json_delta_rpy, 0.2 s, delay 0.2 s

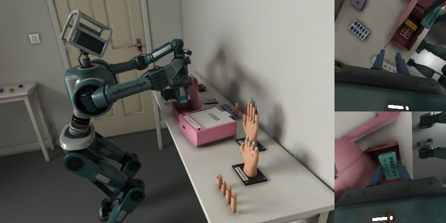R 502 -53 136, 0 0 -100, -100 1 0, 39. L 570 139 197, 6 -34 -94, -95 -32 5, 31. Base. Camera 203 -1317 662, 15 90 -42, 98 -20 -9

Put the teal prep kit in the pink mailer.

{"right": {"position": {"x": 6.4, "y": 14.2, "z": -9.7}, "grip": 0.33}, "left": {"position": {"x": 6.4, "y": 3.0, "z": -3.6}, "rotation": {"roll": -1.6, "pitch": -1.1, "yaw": -6.0}}}
